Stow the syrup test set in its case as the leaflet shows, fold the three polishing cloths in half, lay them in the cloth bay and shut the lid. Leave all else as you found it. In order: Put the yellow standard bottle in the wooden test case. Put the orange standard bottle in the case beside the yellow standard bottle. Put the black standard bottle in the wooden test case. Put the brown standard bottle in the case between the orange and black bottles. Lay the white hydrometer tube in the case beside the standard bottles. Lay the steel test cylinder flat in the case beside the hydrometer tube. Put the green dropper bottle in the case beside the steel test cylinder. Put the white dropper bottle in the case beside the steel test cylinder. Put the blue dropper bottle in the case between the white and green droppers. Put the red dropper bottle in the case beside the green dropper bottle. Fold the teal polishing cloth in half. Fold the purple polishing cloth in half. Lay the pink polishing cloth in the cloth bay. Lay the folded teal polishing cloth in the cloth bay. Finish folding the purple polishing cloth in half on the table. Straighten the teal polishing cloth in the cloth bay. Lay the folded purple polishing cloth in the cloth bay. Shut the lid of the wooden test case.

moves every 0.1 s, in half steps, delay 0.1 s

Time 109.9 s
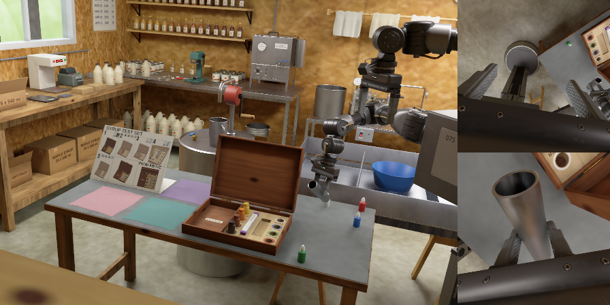C518 R610685684484598488430497571042e672599727 L609566552500600500462500593110e682510528

R462512440520480478500
R452516444520480480500
R440520448522480480500
R434524450524480482500
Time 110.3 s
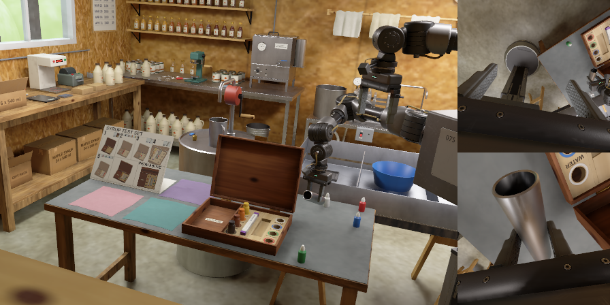C518 R603688673497600499421499562042e638594718 L609566552500600500462500593110e682510528

R430526452526480484500e353492387
R430526452526480486500e373498379
R428522457524482488500e395502381
R432522466520484488500e415506387
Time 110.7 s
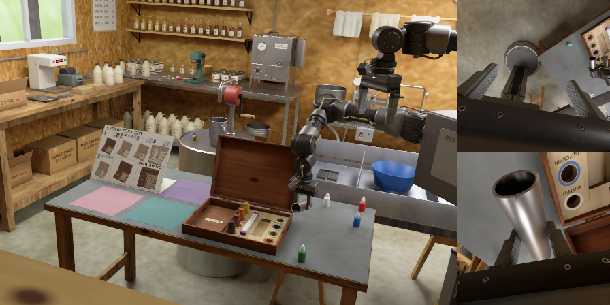C518 R588694663509598518413499549042e609593697 L609566552500600500462500593110e682510528

R436522478518486490500e435510400
R440522488514488492500
R444520496512492496500
R444518502510492496500
